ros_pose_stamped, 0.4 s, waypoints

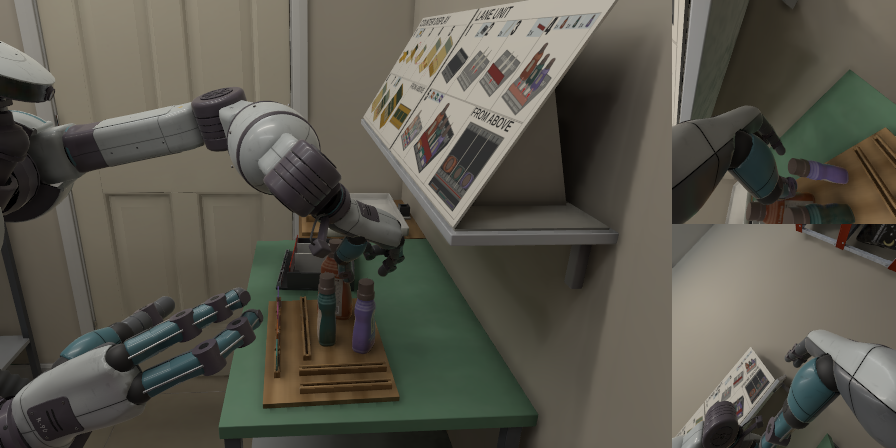R 543 -509 292, 71 68 17, 60 -71 36, 119, tips 21 -14 152, 30 130 154, 6 130 155. L 800 -211 169, 2 45 -89, -99 -10 -8, 26, tips 21 -26 153, 22 -90 155, 9 -54 92. Camera 602 -949 548, 18 92 -36, 98 -18 2
right_pose: {position: {x: 0.5432, y: -0.5092, z: 0.2916}, orientation: {x: -0.543, y: -0.346, z: -0.750, w: 0.151}}
right_gripper: {position: 0.1190}
right_thumb: {thumb_x: 0.0213, thumb_y: -0.0136, thumb_z: 0.1519}
right_index: {index_x: 0.0300, index_y: 0.1296, index_z: 0.1536}
right_middle: {middle_x: 0.0057, middle_y: 0.1302, middle_z: 0.1545}
left_pose: {position: {x: 0.8001, y: -0.2111, z: 0.1687}, orientation: {x: -0.725, y: 0.647, z: 0.146, w: 0.182}}
left_gripper: {position: 0.0261}
left_thumb: {thumb_x: 0.0214, thumb_y: -0.0257, thumb_z: 0.1530}
left_index: {index_x: 0.0221, index_y: -0.0899, index_z: 0.1545}
left_middle: {middle_x: 0.0087, middle_y: -0.0545, middle_z: 0.0924}

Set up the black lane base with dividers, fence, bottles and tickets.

right_pose: {position: {x: 0.5435, y: -0.5092, z: 0.2914}, orientation: {x: -0.543, y: -0.346, z: -0.750, w: 0.151}}
left_pose: {position: {x: 0.8027, y: -0.2121, z: 0.1462}, orientation: {x: -0.731, y: 0.641, z: 0.147, w: 0.181}}
left_gripper: {position: 0.0262}
left_thumb: {thumb_x: 0.0215, thumb_y: -0.0261, thumb_z: 0.1530}
left_index: {index_x: 0.0219, index_y: -0.0897, index_z: 0.1545}
left_middle: {middle_x: 0.0087, middle_y: -0.0543, middle_z: 0.0916}
